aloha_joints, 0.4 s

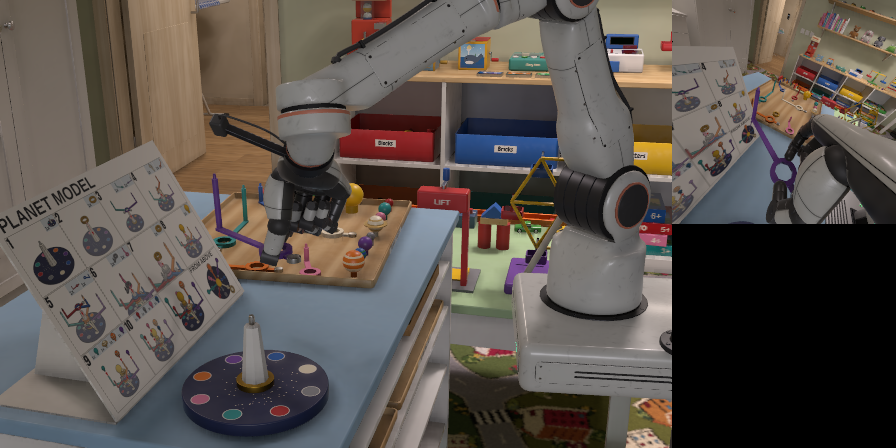R joints -41 15 99 -69 102 114, 543 205 146, 27 -1 -96, 0 -100 1, 24, tips 24 35 155, 24 97 156, 9 64 89, -14 61 80, -31 59 72. Torso joints 358. Base. Camera 268 1311 590, 16 -93 -33, -99 -16 -2
[-0.711, 0.259, 1.725, -1.199, 1.784, 1.987, 0.18, 0.024, 0.035, 0.155, 0.024, 0.097, 0.156, 0.009, 0.064, 0.089, -0.014, 0.061, 0.080, -0.031, 0.059, 0.072, 0.358, 0.000, 0.000, 0.000]

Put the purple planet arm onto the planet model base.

[-0.827, 0.520, 1.329, -1.279, 2.149, 1.937, 0.07, 0.025, 0.047, 0.151, 0.026, 0.085, 0.152, 0.009, 0.063, 0.089, -0.015, 0.061, 0.080, -0.030, 0.059, 0.073, 0.358, 0.000, 0.000, 0.000]
